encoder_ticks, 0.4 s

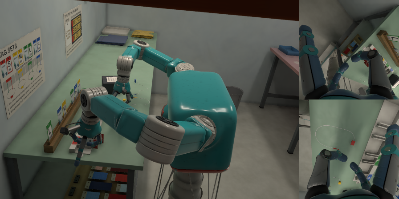R joints 90 62 -64 128 -82 89 -62, 372 -166 115, 7 6 -100, 85 -53 3, 13, tips 0 -15 110, 96 0 109, 0 12 110, -96 0 109. L joints 124 86 -104 119 -67 67 51, 436 273 186, 21 -18 -96, 98 -1 21, 13, tips 0 16 110, 96 0 109, 0 -11 110, -94 0 111. Torso joints 309. Base. Camera 224 1045 788, 0 -89 -46, -100 -4 8
3069,2749,1315,3502,1115,3057,1343,13,0,-15,110,96,0,109,0,12,110,-96,0,109,3462,3026,863,3406,1284,2814,2626,13,0,16,110,96,0,109,0,-11,110,-94,0,111,309,0,0,2048

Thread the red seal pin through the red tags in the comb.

3049,2748,1314,3524,1107,3066,1067,12,0,-13,111,96,0,108,0,13,111,-96,0,108,3463,3026,863,3405,1284,2815,2625,13,0,13,111,96,0,109,0,-14,111,-96,0,108,309,0,0,2048
